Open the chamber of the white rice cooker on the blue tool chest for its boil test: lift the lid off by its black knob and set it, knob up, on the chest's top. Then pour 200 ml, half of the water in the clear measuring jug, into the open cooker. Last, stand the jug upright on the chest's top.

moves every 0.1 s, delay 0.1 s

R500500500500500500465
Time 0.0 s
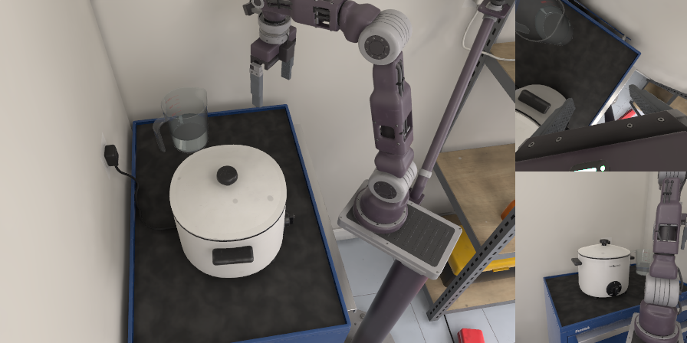C552 R507683453500600500558500581110e552615410

R498496493500498501500
R495491482501494503500
R491485467501489504500
R487480456501486506500
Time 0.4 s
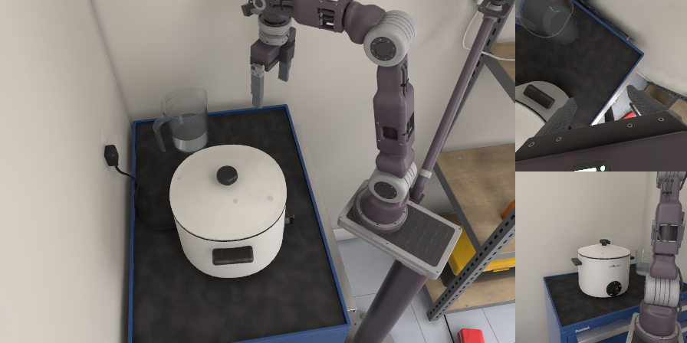C552 R505679446497600501552501586080e556613407

R485478448501483507500
R484478444501482508500
R483480440501481508500
R482482439501481508500
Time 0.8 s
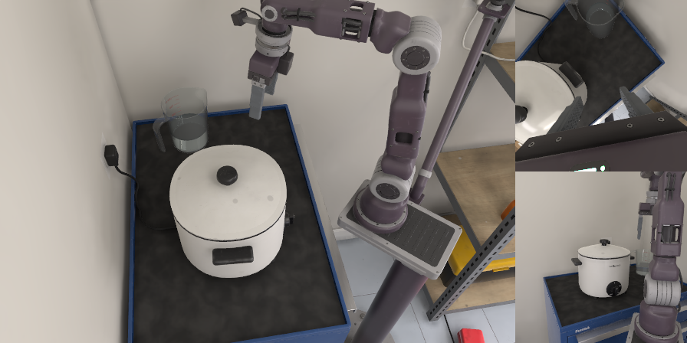C552 R499671425486599502530503595075e565612399

R482484438501480509500
R482486438501479509500
R483488439501480509500
R484490442501482508500
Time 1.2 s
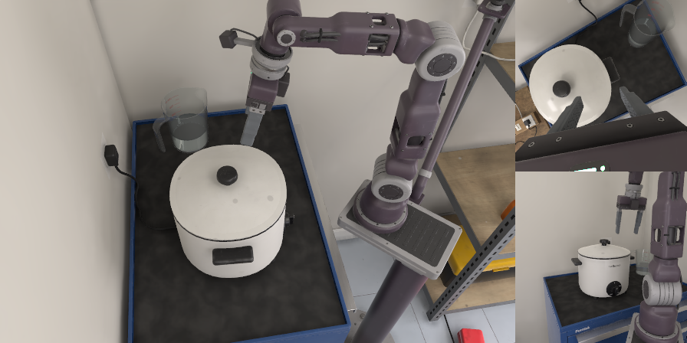C552 R492665400475597499502501600075e570611396

R486492452501485507500
R489495462500488505500
R493497477499492503500
R496499489499496502500
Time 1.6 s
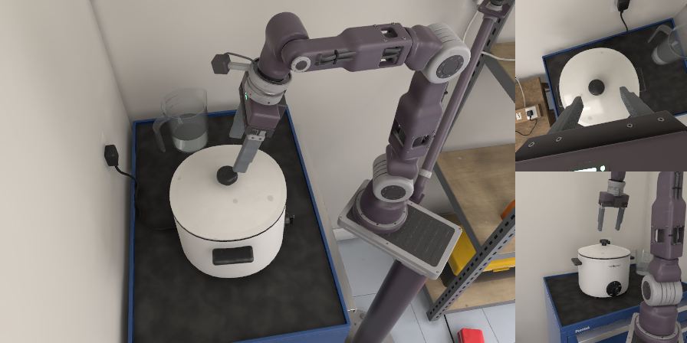C552 R488663385469595496485500599075e570611395

hold
R500500500
hold
hold
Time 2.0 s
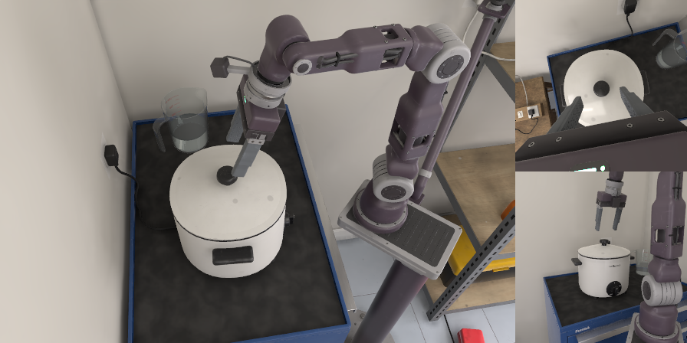C552 R488663384468594495484500599075e570611395

R499502500
R496510500
R493521499
R490528499
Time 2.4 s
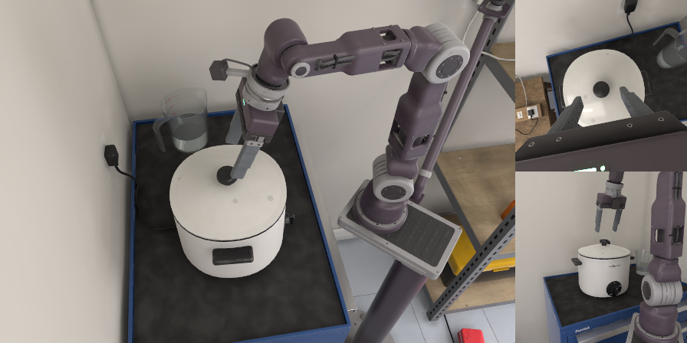C552 R486667384468595495484500599075e569611395

R489530498
R490528499
R492523499
R495513499
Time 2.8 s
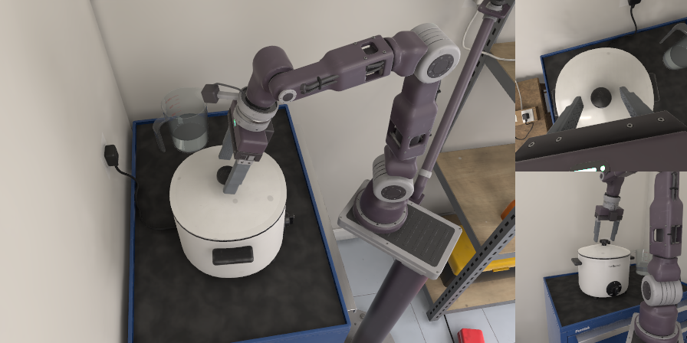C552 R482678383468595495484500599075e566612395

hold
R500500500
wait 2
R500500500500500500460
R500500500500500500460
R500500500500500500460
hold
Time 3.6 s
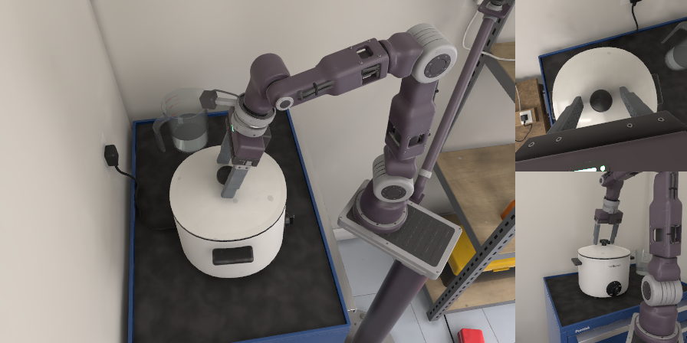C552 R482679383468595495484500599075e565612395

R500500500500500500460
R500500500500500500460
R500500500500500500490
R500500500500500500490
R500494500500500500490
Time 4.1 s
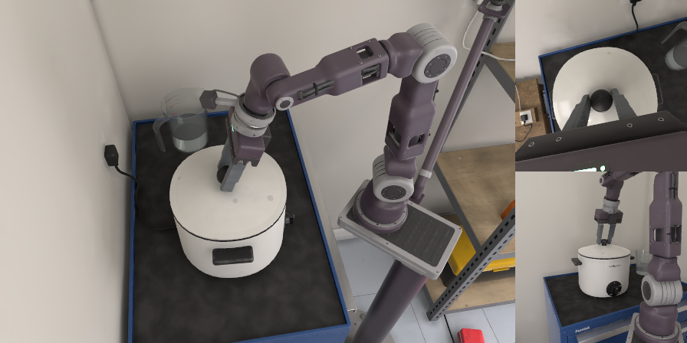C552 R482679383468595495484500599043e565612395

R500484500
R500476500
R500473500
R500479500
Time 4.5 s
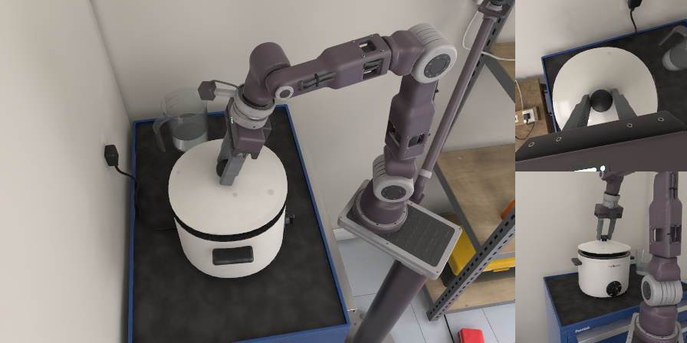C552 R482671383468595495484500599043e565612395

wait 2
R500499500
hold
R501499502
R504501513500503500500
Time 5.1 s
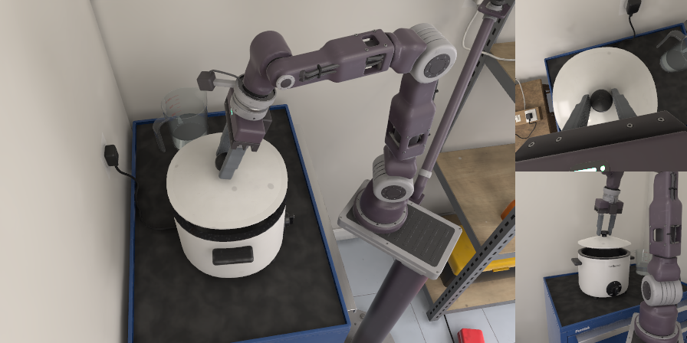C552 R482669383468595495484500599043e565612395

R508502528500506500500
R513502544500508500500
R518501555501509500500
R522500561501511499500
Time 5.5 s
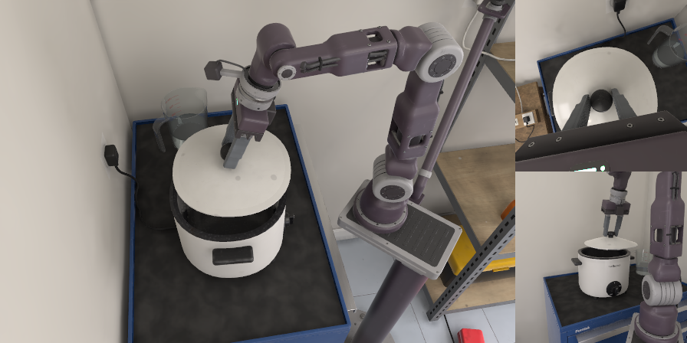C552 R486670396467594497492501600043e570611396

R524500562501512499500
R525499563501512500500
R525500563501511500500
R525502562501512499500
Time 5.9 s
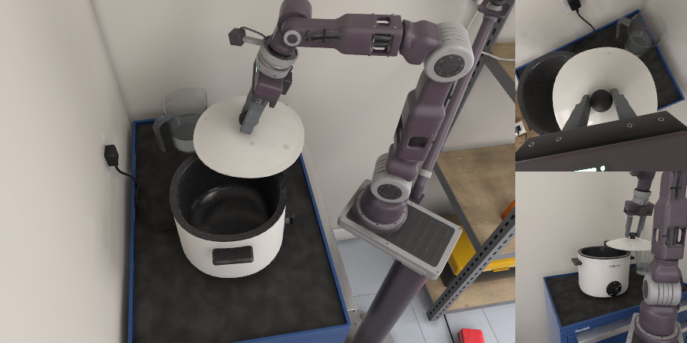C552 R495670421467594502508501600043e574611396

R524507562501513499500
R521515560501514500500
R517525556501515500500
R509540543501516499500
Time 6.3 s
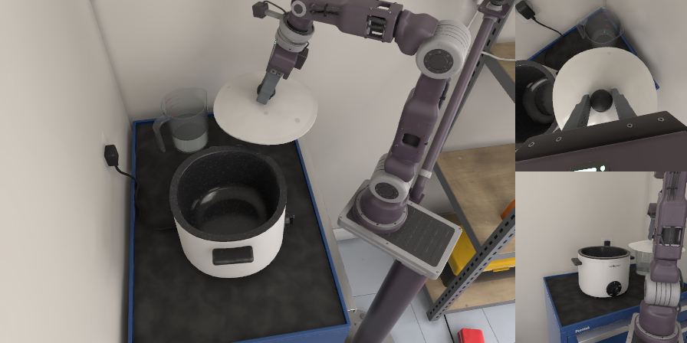C552 R503675445468594508525501597043e571611399

R500552528500515499500
R491558510500513499500
R484560498500511499500
R480559487500509499500
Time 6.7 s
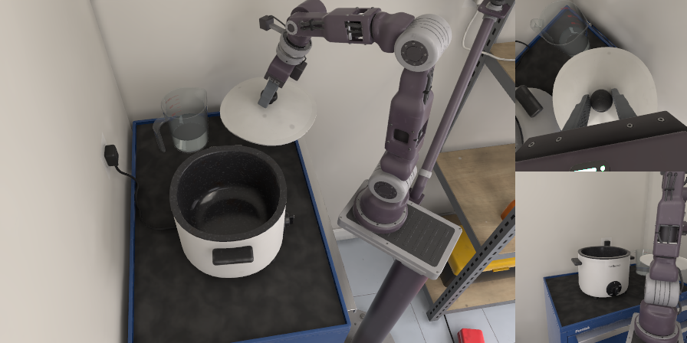C552 R502696455471594515544500590043e562612404

R479555482499507500500
R481546481499505500500
R485535484500504500500
R491524490
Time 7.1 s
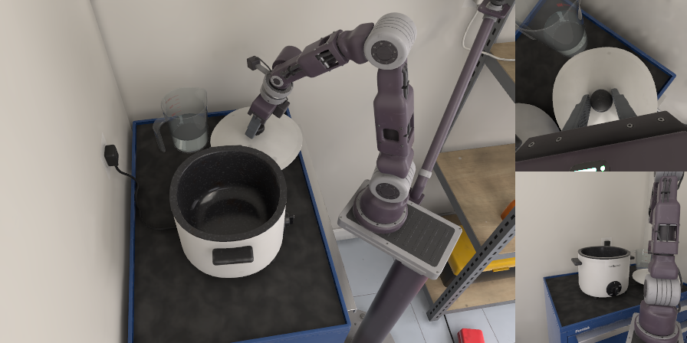C552 R495717449472595517552500585043e550615406

R496517495
R499512499
R500508499
R501504499
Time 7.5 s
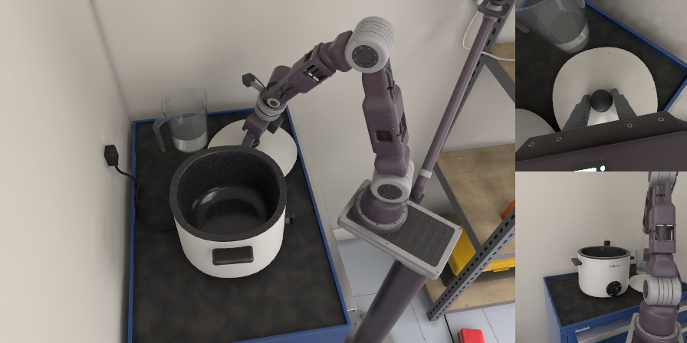C552 R493724447472594518553500585043e545617407

R500501499
hold
hold
R500501501500500500515
hold
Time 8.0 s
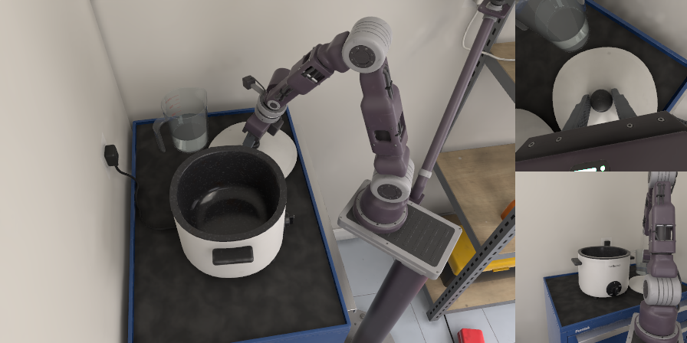C552 R493725447472594517553500585043e545617407

hold
hold
hold
hold
R501493498
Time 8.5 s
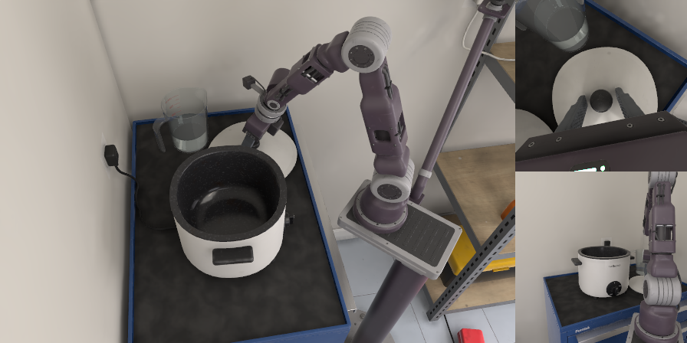C552 R493725447472594517553500585058e545617408

R504482496
R498469493
R485462491501502501500
R469462489503504502500
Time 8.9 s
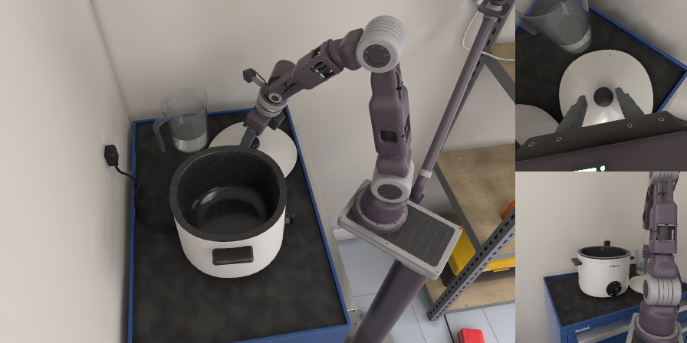C552 R492714445472594518554500584058e552614404

R454468488503505503500
R444473488504505503500
R440475489504505503500
R441476489504505504500
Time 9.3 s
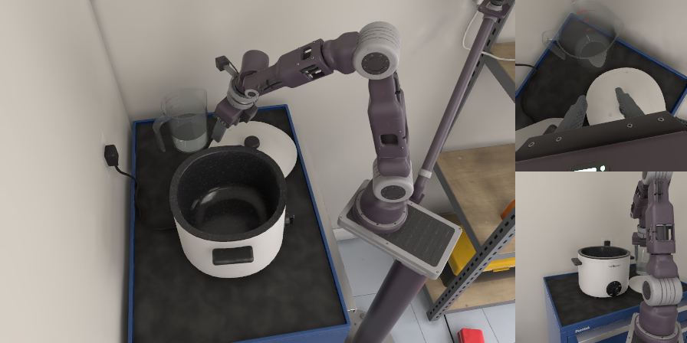C552 R472702440471592525560497580058e544616401

R441476489504505504500
R442480489504506505500
R444485489504506505500
R454495491504505505500
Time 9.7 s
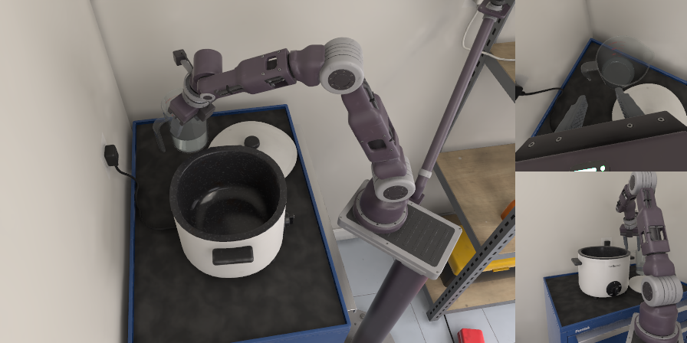C552 R449694435469589532566496575058e530623398

R468507494504505504500
R482511498503503503500
R492508499
hold
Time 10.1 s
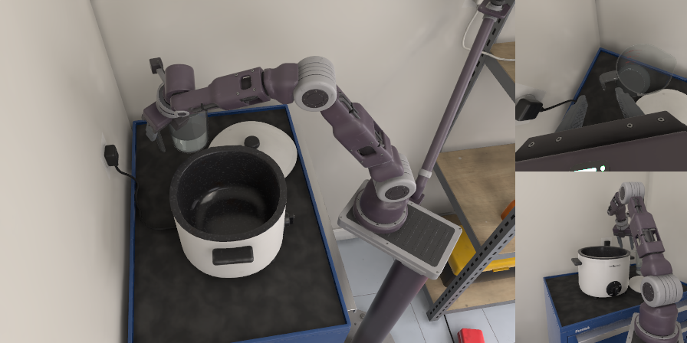C552 R440697434467587537570496571058e522628395

R500500500500500501500
hold
R500500500
R500502501500500500477
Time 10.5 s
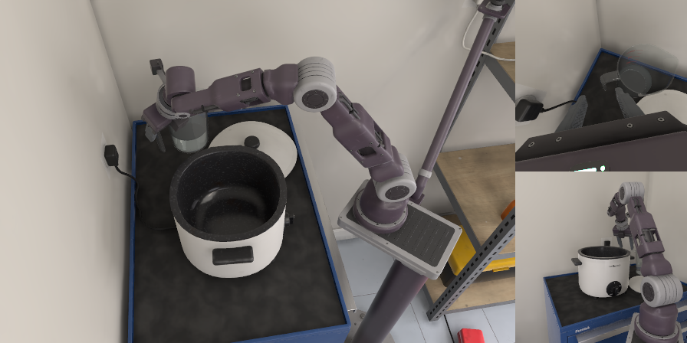C552 R440697434466586537570496571058e523628395

R497512506500499500500
R494524512
R493532515500498500500
R492534516500498500500
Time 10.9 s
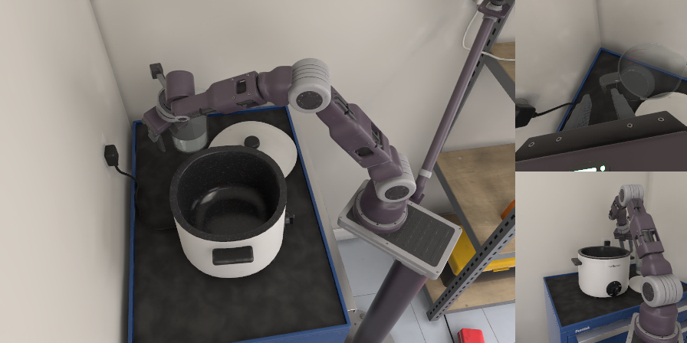C552 R438705438466587537569496572035e519630396

R490532515500498500500
R490531514
R490526511
R491522510
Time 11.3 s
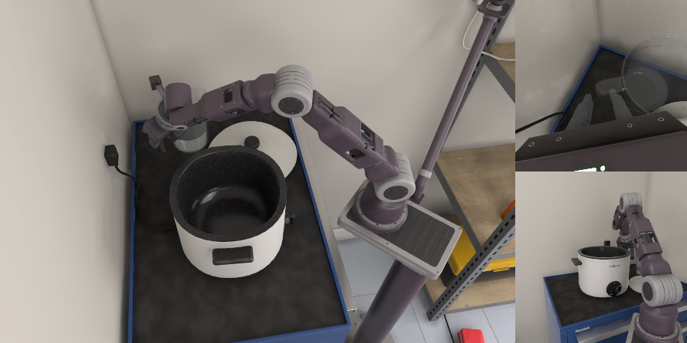C552 R434717443466587536568496573035e512637399

R494513506
hold
R500500500
hold
hold
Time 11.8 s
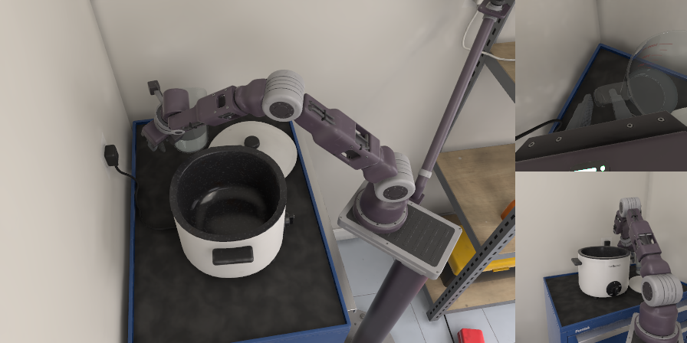C552 R433720445466587536568496573035e510639400

R500500500500500500465
hold
hold
hold
hold
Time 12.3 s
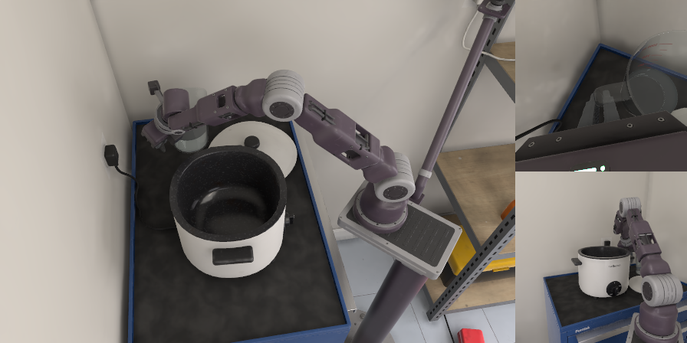C552 R433720445466587536568496574010e510639400

hold
R500493499
R500482499
R500472501
R501469501
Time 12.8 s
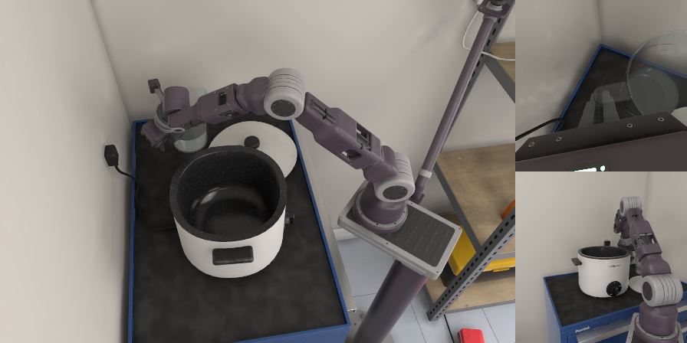C552 R433716444465587535568498573010e512637401

R500476500
R500487500
hold
hold
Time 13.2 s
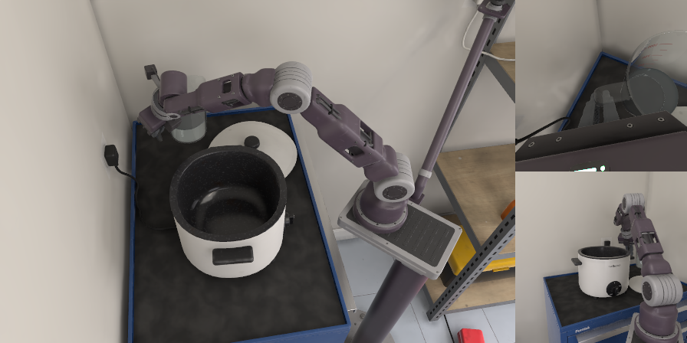C552 R433709444465587535568498573010e514635402

hold
R506488495502497499500
R513477489502495499500
R520465481501493499500
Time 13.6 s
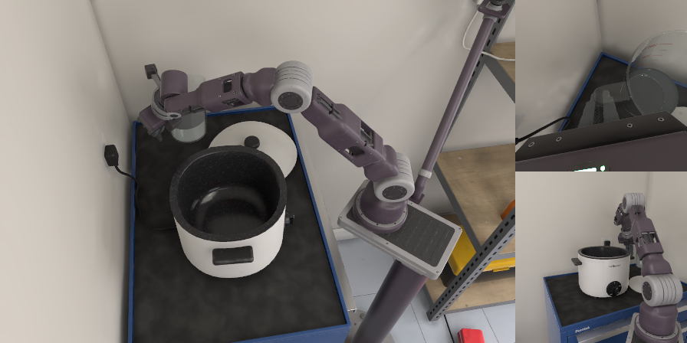C552 R434706443464586535566498575010e517632401

R525460476500491499500
R530454470500489499500
R533452466499489500500
R534453462499489500500
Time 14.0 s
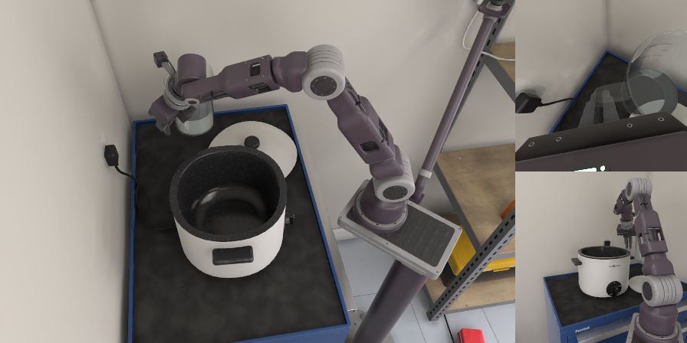C552 R444690433459587529556499583010e534621398

R534455460498488501500
R534457458498487501500
R535458456497487501500
R535461454497488500500
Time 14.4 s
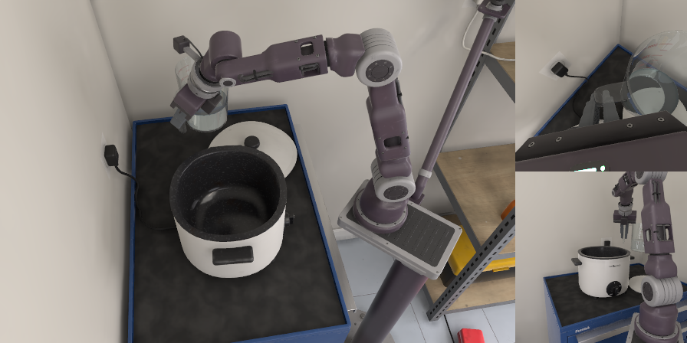C552 R458673417453586519542503591010e554613397

R535463452496488501500
R536465450495487501500
R536467449495486501500
R536470447495486501500
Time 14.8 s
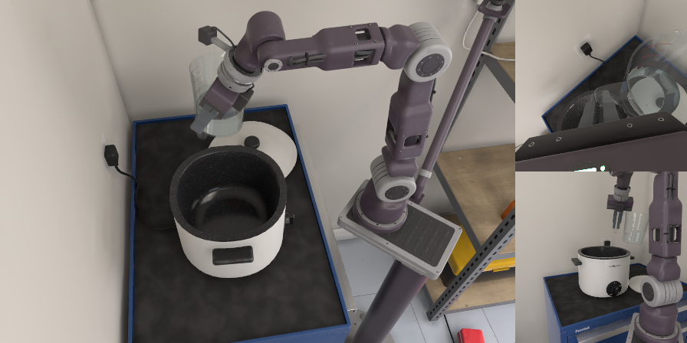C552 R472659398450586504527511596010e569611396

R536472444494486501500
R536475443492486501500
R536478442492485500500
R537483439491484500500
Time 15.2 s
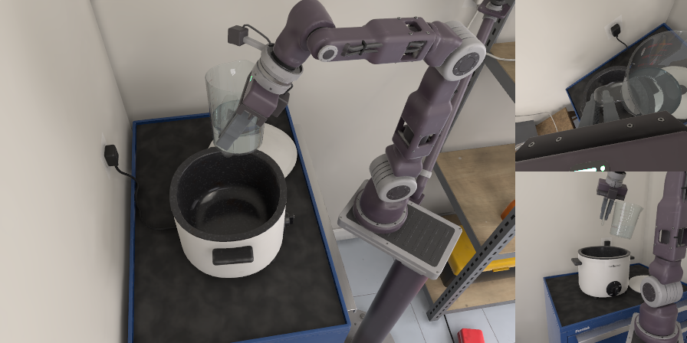C552 R487648376449585486509522597010e580612397

R537487437490483500500
R535494437488482499500
R534502437487481498500
R531512438485480496500
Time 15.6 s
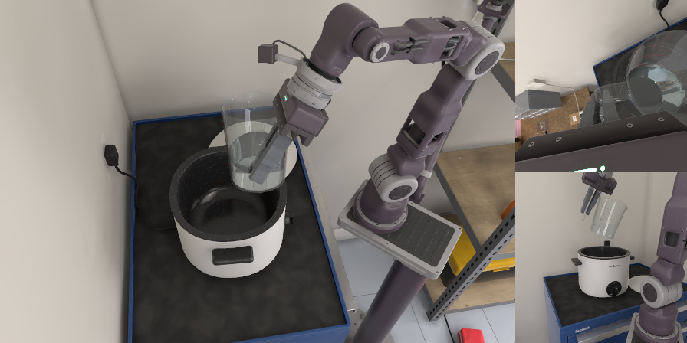C552 R501645352456581461487537592010e586612399

R526521445486481495500
R518528457487482494500e493499498
R511530468489485495500e488498495
R504527480491489496500
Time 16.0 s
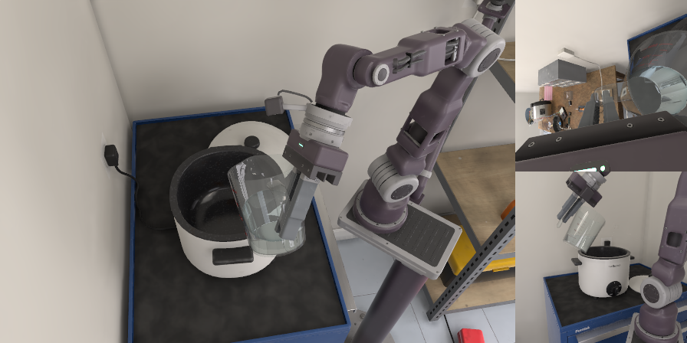C552 R510654332474571435468557576010e583612399

R502522488494492496500
R501512495498495497500
hold
R499500500
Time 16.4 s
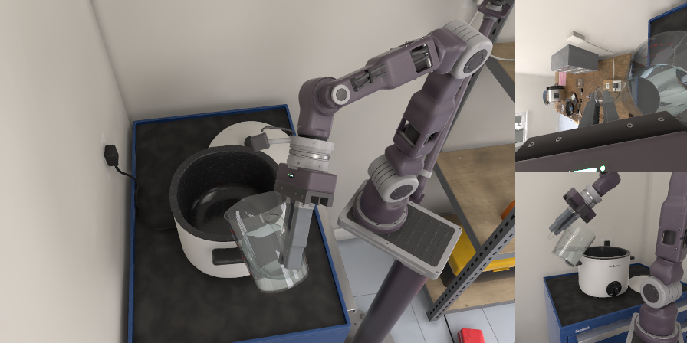C552 R511662327484567427464565567010e579611398

R499500500500500501500
hold
R500499501
R500499501501500501500
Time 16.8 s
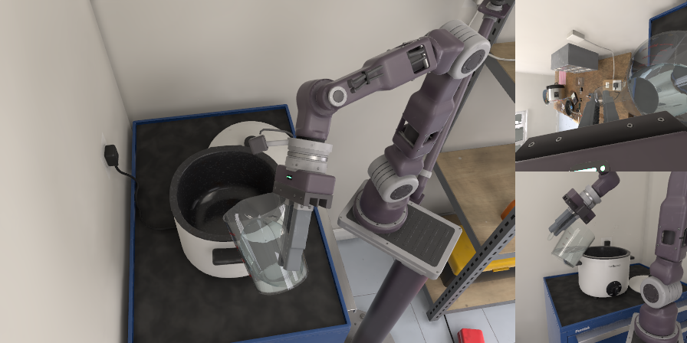C552 R511662327484566427463565567010e578611398

hold
hold
R500499501501500501500
hold
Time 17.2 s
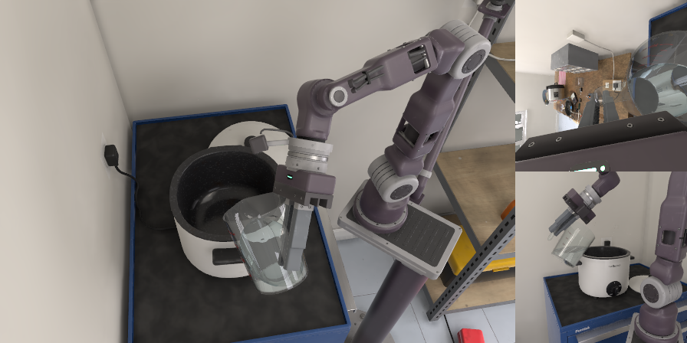C552 R511662327484566427463565567010e579611398

hold
hold
hold
hold
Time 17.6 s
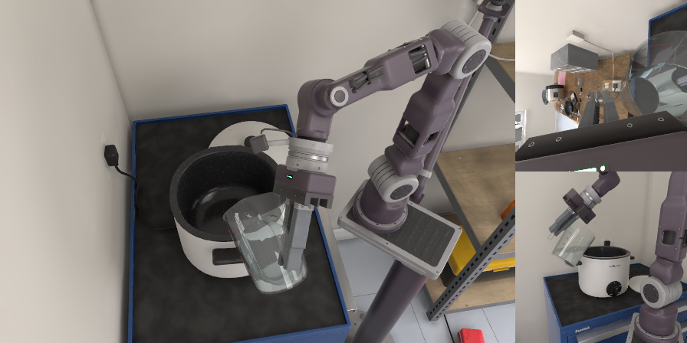C552 R511662327484567427463564567010e579611398

hold
hold
hold
hold
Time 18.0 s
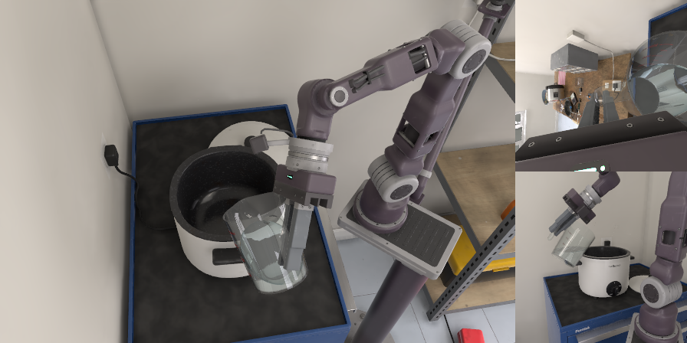C552 R511662327484566427463564567010e579611398

hold
hold
hold
hold
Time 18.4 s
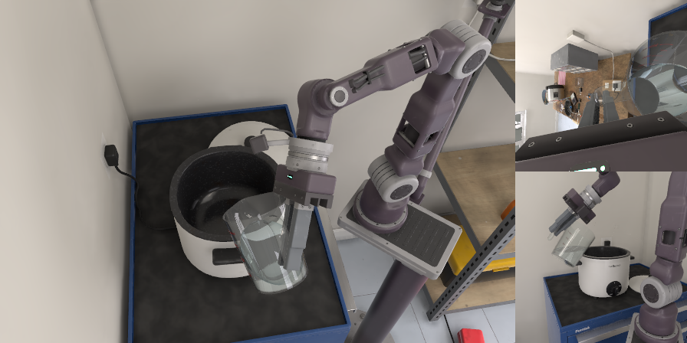C552 R511662327484567427463564567010e579611398

hold
R496492508496500498500
R492484516490500495500
R490481520488500493500
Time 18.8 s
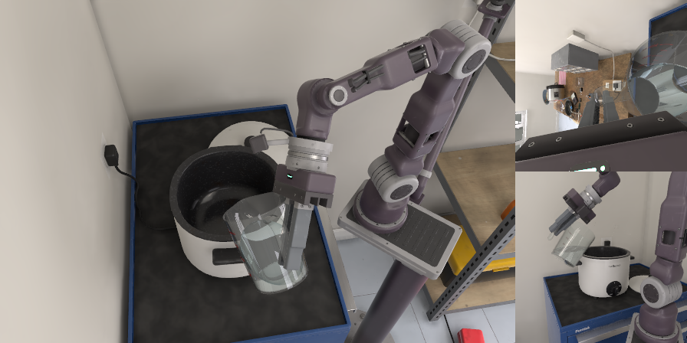C552 R510660329485564424464568564010e577611398

R490482519488500494500
R491485516489500495500
R492488513490500496500
R494491510493500496500
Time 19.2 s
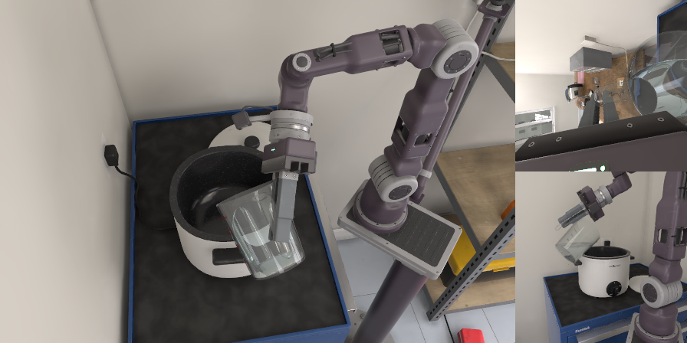C552 R506654336491551414471581551010e572611398

R496494507495501497500
R498495505497500498500
R498496503497500498500
R498497503498500499500
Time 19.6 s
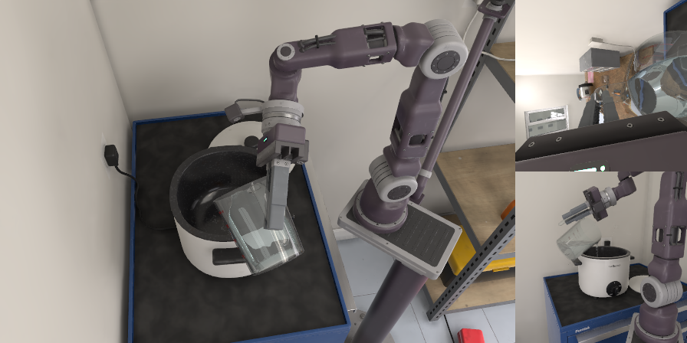C552 R505651338493544411475586545010e570611397

R499498502497500499500
R499497503498500499500
R499497503498500499500
R499497503498500499500
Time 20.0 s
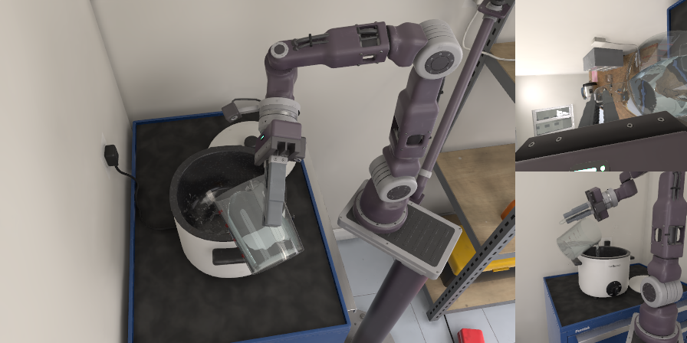C552 R504650339494541409477588541010e568611397

R498497503497500499500
R498497503498500498500
R498497503498500498500
R499498503498500499500
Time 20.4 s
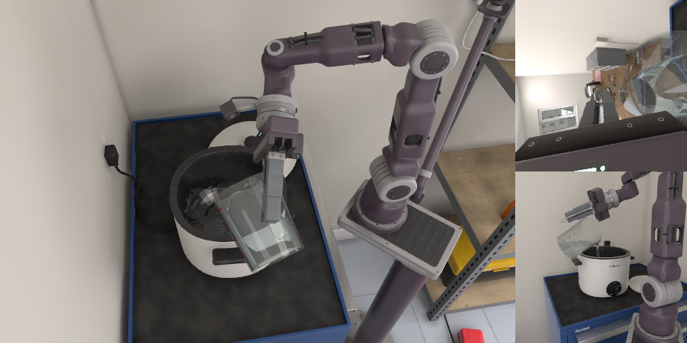C552 R503649340494538408479590538010e567611397

R499498503497500499500
R499497503497500499500
R498497503498500499500
R498497503498500499500
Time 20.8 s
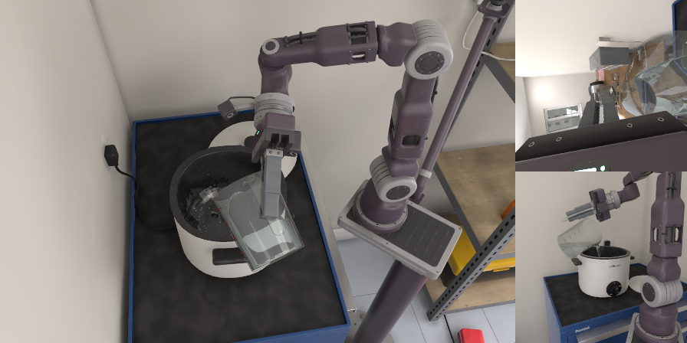C552 R503649341495534406481592534010e565612398

R498497503498500499500
R499498502
hold
R500499500500500500500
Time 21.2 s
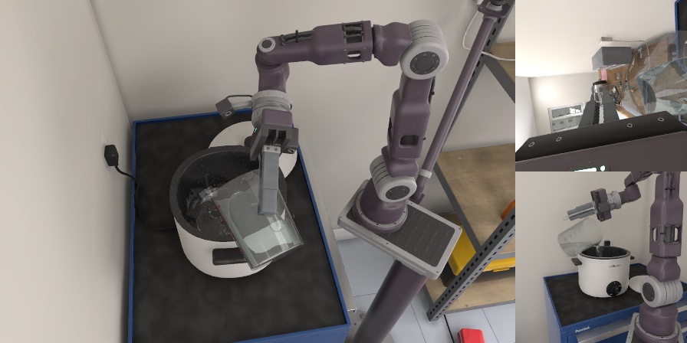C552 R502648342495532405482593532010e564612398

R501500500
R502503496503500501500
R505506492507500504500
R507510488512500506500
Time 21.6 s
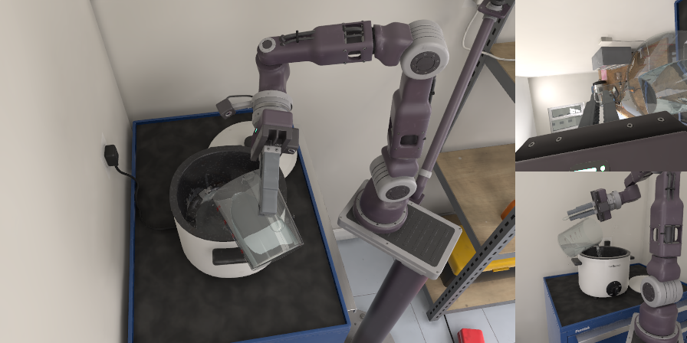C552 R503649341495534406481592535010e566612397

R509513485515500508500
R511517480518500510500
R513519477519500511500
R514521476518500510500
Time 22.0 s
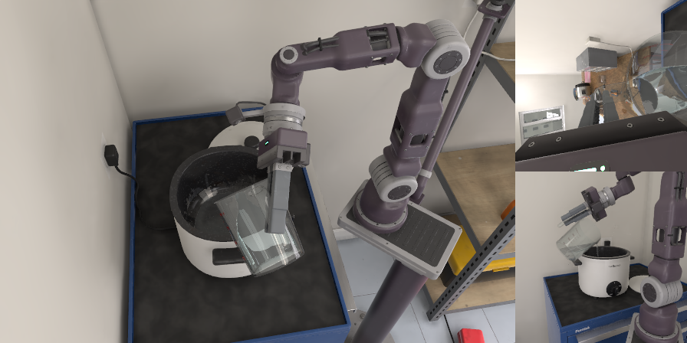C552 R507655334490553416470579554010e575611398

R515521476517500509500
R516520481515501508500
R517517485513501507500
R519519488514502507500e518502497
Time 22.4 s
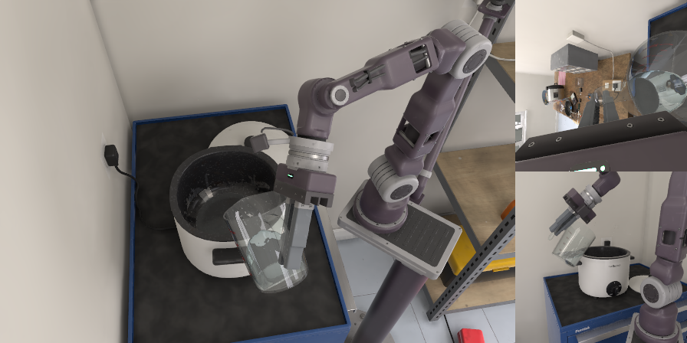C552 R513663326481569430462560570010e581612398

R522523488517502508500
R522528490518502509500
R520530491518502509500
R516530493516502509500
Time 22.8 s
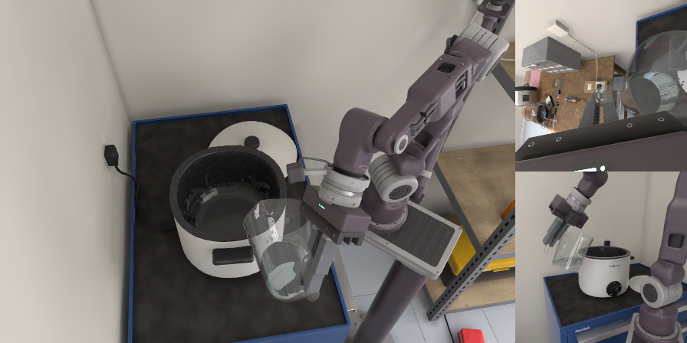C552 R521674321471580448459538583010e587613395

R512528495515502508500
R508525498511502505500
R505519500508502503500e493499494
R503510500505501502500
